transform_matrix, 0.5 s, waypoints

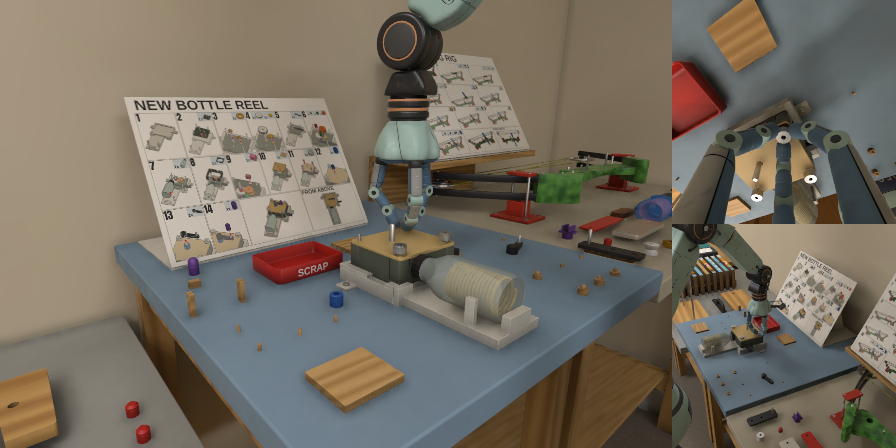R 423 143 77, 0 0 -100, -85 -53 0, 14, tips 0 -15 147, 13 7 147, -13 7 146. Base. Camera -22 610 243, 77 -58 -26, -60 -80 -1
matrix: 0.529 -0.849 0.000 0.423 -0.849 -0.529 -0.001 0.143 0.001 0.000 -1.000 0.077; gripper: 0.014; thumb: 0.000 -0.015 0.147; index: 0.013 0.007 0.147; middle: -0.013 0.007 0.146
base: 0.000 0.000 0.000

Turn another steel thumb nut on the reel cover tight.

matrix: 0.877 -0.480 0.001 0.423 -0.480 -0.877 0.000 0.144 0.001 0.000 -1.000 0.078; gripper: 0.018; thumb: 0.000 -0.017 0.147; index: 0.014 0.009 0.147; middle: -0.015 0.008 0.146
base: 0.000 0.001 0.000
